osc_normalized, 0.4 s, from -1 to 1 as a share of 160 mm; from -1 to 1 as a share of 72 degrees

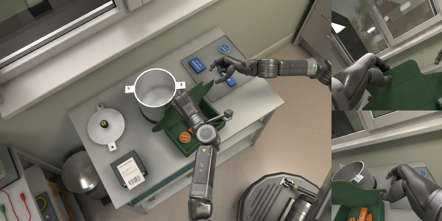R 642 -196 209, 44 62 -65, 81 -58 -1, 30, tips 15 16 125, 15 77 125, 6 44 74, -10 40 66, -22 39 60. L 674 -20 279, 54 -37 -76, -74 21 -63, 3, tips 15 -36 125, 24 -55 126, 7 -52 125, -10 -40 66, -21 -39 59. Base. Camera 366 349 1294, 30 -26 -92, -81 -58 -10

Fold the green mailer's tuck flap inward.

[0.000, 0.002, 0.001, 0.000, 0.000, 0.000, 0.38, 0.000, 0.000, 0.000, 0.000, 0.000, 0.000, 0.000, 0.000, 0.000, 0.000, 0.000, 0.000, 0.000, 0.000, 0.000, -0.152, 0.041, -0.056, -0.049, -0.170, 0.001, 1.00, 0.013, -0.120, -0.062, -0.015, 0.073, -0.036, -0.005, 0.068, -0.042, 0.001, 0.003, -0.034, 0.004, -0.004, -0.030, 0.000, 0.000, 0.000]
